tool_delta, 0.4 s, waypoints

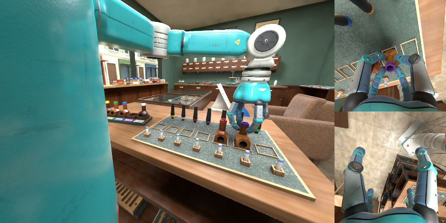R 382 -62 -209, -1 100 0, -53 0 85, 126, tips 0 -73 123, 72 0 123, 0 72 123, -72 0 123. L 231 136 307, 0 100 0, 100 0 -9, 31, tips 0 22 123, 22 0 123, 0 -22 123, -22 0 124. Base. Head 58 16. Camera 1066, 0 28 96, 100 0 0

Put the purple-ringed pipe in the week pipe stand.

L500500500500500500485t500492500i491500499m500509499r510500499 B500500500
